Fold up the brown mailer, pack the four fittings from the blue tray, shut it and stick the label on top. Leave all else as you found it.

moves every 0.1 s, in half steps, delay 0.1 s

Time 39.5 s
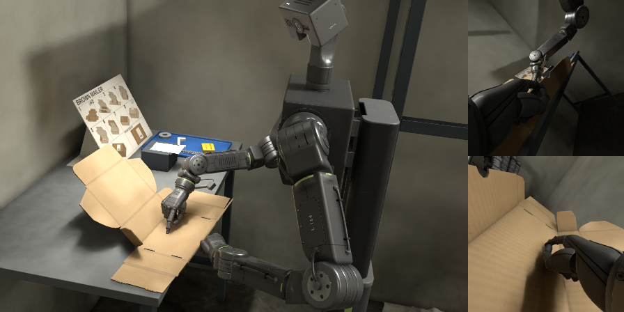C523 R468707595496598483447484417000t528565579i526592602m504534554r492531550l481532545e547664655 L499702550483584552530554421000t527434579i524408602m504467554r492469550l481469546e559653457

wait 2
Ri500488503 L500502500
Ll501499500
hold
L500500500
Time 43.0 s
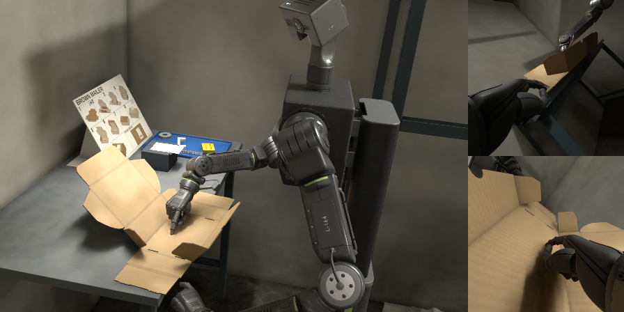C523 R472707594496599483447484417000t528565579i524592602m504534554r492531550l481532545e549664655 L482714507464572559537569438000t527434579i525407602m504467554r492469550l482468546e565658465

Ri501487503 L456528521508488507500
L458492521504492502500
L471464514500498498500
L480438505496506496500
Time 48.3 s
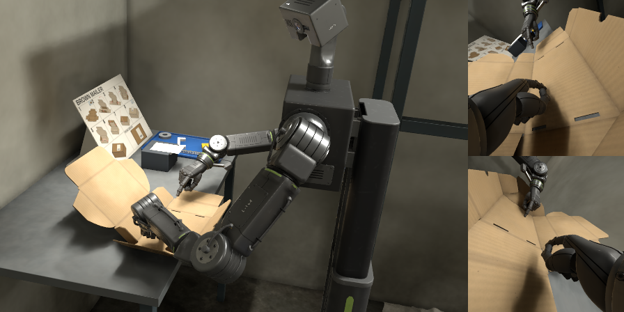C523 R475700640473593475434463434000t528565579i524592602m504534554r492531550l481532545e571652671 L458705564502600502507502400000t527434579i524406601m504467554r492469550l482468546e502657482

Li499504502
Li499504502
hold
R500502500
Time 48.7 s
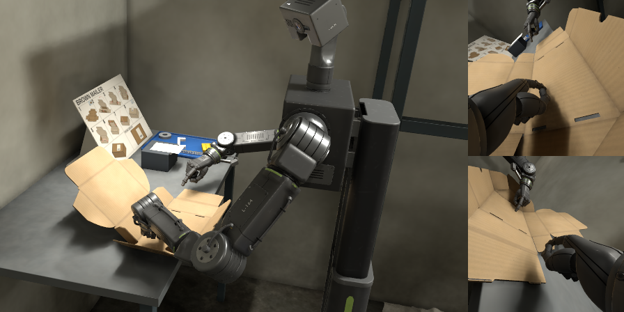C523 R477700652467590473432457440000t528565579i524592602m504534554r492531550l481532545e576651671 L458705564502600502507501400000t527434579i524407601m504467554r492469550l482468546e502657482

Li499505502
R479508509500496502500
R440518522498490506500
R408526527495486510500
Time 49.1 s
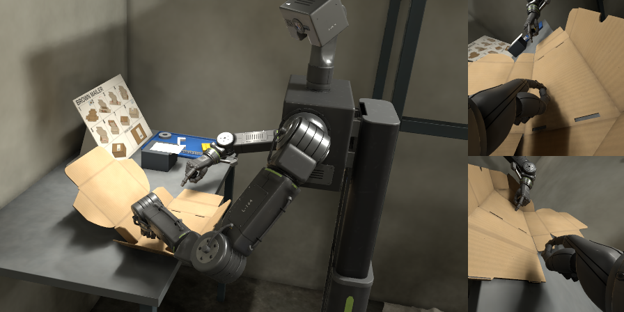C523 R476700653467590473433457440000t528565579i524592602m504534554r492531550l481532545e576652671 L458705564502600502507501400000t527434579i524407601m504467554r492469550l482468546e502657482

R394530518493484510500 Li500506502
R410530495493486510500
R434528467496488506500
R467516451498490504500
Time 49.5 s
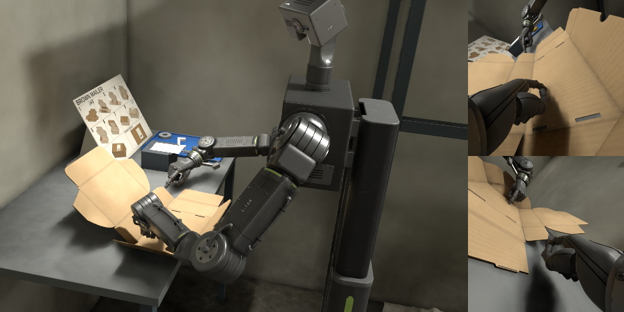C523 R460705655465587466441451436000t528565579i524592602m504534554r492531550l481532545e556658666 L457705564502600502507502400000t527434579i525407602m504467554r492469550l482468546e502657482

R496494448498492500500
R518476449496494498500 Li498506503
R528462450496494498500
R530458446496492498500i501501499
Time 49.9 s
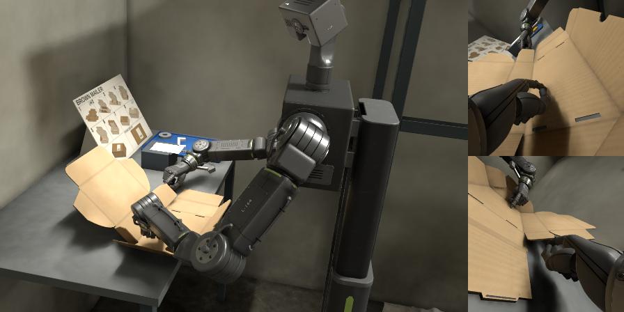C523 R459705646466587463444450434000t528565579i523591602m504534554r492531550l481532545e553660663 L458705564502600502507502400000t527434579i524407602m504467554r492469550l482468546e502657482

R524458442496490500500
R515466437498490502500i501502499 Li499506502
R501474432498490504500i501501500e504500498
R489486427
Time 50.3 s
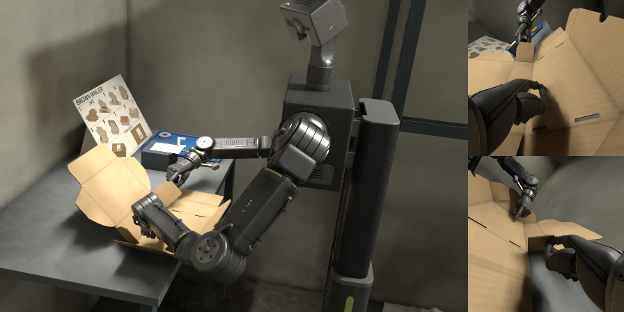C523 R463698637468586460447449432000t528565579i524591602m504534554r492531550l481532545e558659664 L458705564502600502507502400000t527434579i524407602m504467554r492469550l482468546e502657482

R479498426496492502500i501502499
R491498457494498502500i501503499
R519488513494506502500i501503499 Li499506501
R551482568496514502500i501503499 L502512498i499505501
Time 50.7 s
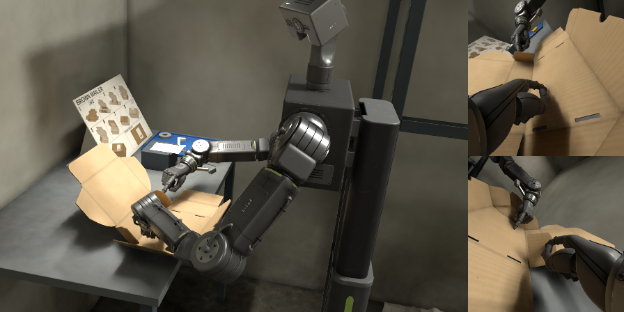C523 R460697627468585457450447432000t528565579i524592602m504534554r492531550l481532545e556661662 L458705564502600502507502400000t527434579i524407602m504467554r492469550l482468546e502657482

R568484605498520502500 L502512498492500501500
R589496603498518502500 Li498506502
R613508576498514502500i499499500
R637516542498510502500i499498501 L502512498i499507502
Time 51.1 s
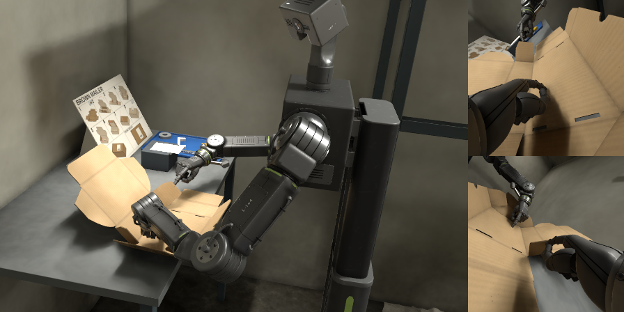C523 R472695642463584459444445438000t528565579i525594601m504534554r492531550l481532545e568657666 L458705564502600501507501400000t527434579i524407601m504467554r492469550l482468546e502657482

R653520517498508500500e642468482 Li499507503
R660526502498508500500e641466466
R659536490498506500500e632470450
R648550477498506500500e613480434 Li498507503
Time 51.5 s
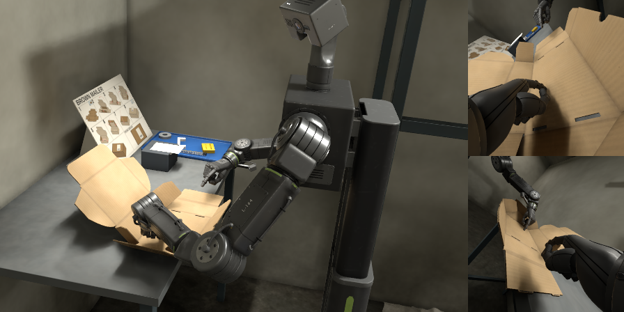C523 R496698645461583460441444442000t528565579i524592602m504534554r492531550l481532545e590653664 L458705564502600501507501400000t527434579i524407602m504467554r492469550l482468546e502657482

R631562461496504500500e592492426
R596558443e565498433
R557544428500500500500e540504447 Li499508502
R514520425502496500500
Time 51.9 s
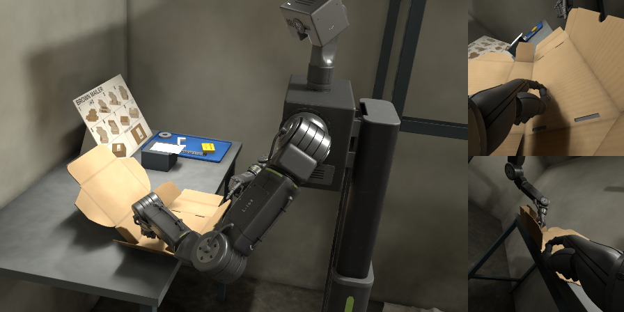C523 R517707638459582460440443444000t528565579i524592602m504534554r492531550l481532545e607651652 L458705564502600501507501400000t527434579i524407602m504467554r492469550l482468546e502657482

R481496432502494500500
R459476451502494500500 L500512498
R448460472500492500500
R443450482502494498500
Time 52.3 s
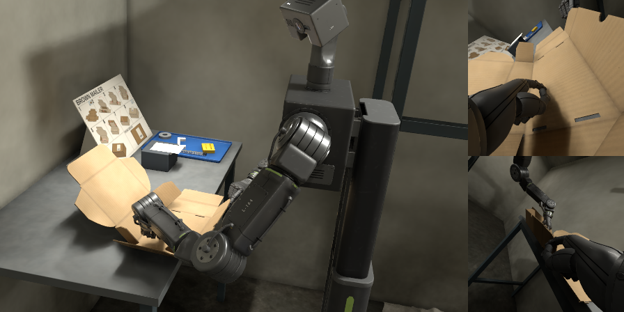C523 R514707628460583460441444442000t528565579i524592602m504534554r492531550l481532545e608652649 L458705564502600501507501400000t527434579i524407602m504467554r492469550l482468546e502657482

R443448480504496494500
R446452466509496493500
R451462450509494493500e454490555
R460476437506494494500
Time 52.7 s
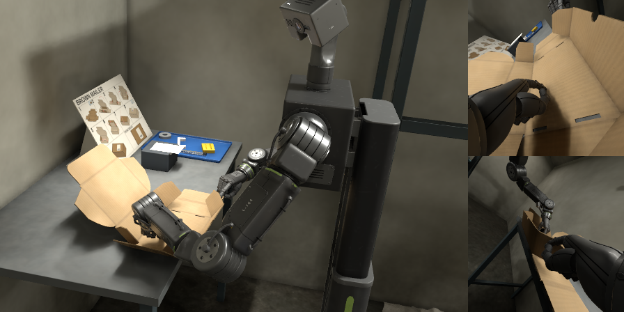C523 R505699624464585462442447438000t528565579i524589603m504534554r492531550l481532545e603651656 L458705564502600501507501400000t527434579i524407602m504467554r492469550l482468546e501657482

R471490426506498498500i501504498 Li499508503
R485494455502506502500
R499486514498518504500i501505498 Li499508503
R517482575494528504500
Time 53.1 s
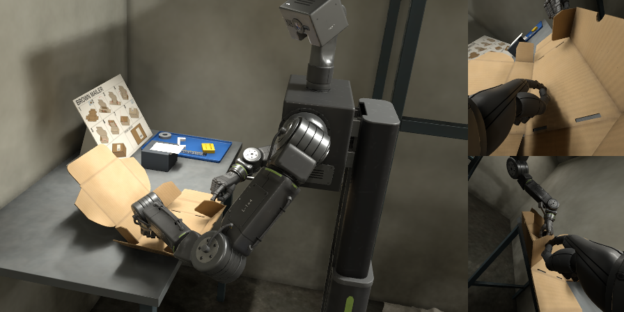C523 R501697615465587464441450437000t528565579i524592602m504534554r492531550l481532545e597651661 L458705564502600501507501400000t527434579i524407602m504467554r492469550l482468546e501657482

R534488617492538505500i501503499
R540496609494536506500
R531502574i500499501
Ri499498501 Li499509503
